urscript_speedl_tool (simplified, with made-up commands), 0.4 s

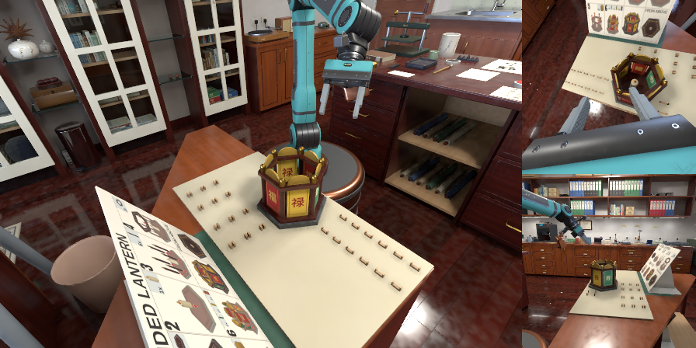R 179 263 618, -26 77 -58, -91 -1 41, 70. Base. Camera 546, -3 58 81, 100 5 0

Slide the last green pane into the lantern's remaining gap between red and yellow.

speedl(in_tool([0.000, 0.000, 0.000, 0.00, 0.00, 0.00]), a=5)
rq_move(92)
set_base([0.000, 0.000, 0.000])
